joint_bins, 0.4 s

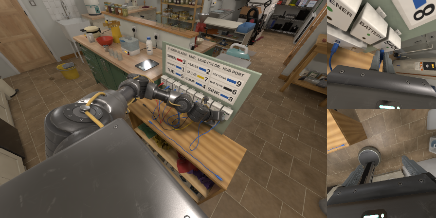R joints -20 134 30 127 -64 33 155, 390 -384 443, 0 0 -100, 0 -100 0, 110. L joints 61 44 -86 107 -13 -44 -51, 635 168 202, 77 -33 -54, 6 -82 57, 11. Torso joints 869. Base. Head 48 47. Camera 101 58 745, 46 51 -73, 74 -67 0

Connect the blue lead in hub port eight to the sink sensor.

128 128 128 127 128 128 127 255 130 126 129 121 125 132 129 0 128 128 128 128 128 128
